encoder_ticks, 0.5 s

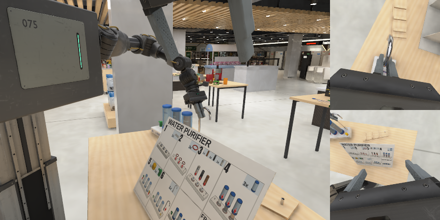R joints 105 33 -68 106 -84 14 -75, 532 -119 487, 21 46 -86, 91 -42 0, 110. L joints 55 95 -79 105 -37 10 -114, 409 552 194, 42 -31 -85, -59 -81 0, 9. Torso joints 844. Base. Camera 588 -408 480, -35 90 -26, 93 36 0
3238,2428,1270,3259,1088,2208,1195,110,2675,3128,1146,3248,1622,2165,746,9,844,0,0,2048

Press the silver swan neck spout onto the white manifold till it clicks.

3238,2428,1270,3258,1088,2208,1194,110,2661,3118,1131,3237,1649,2161,738,0,844,0,0,2048
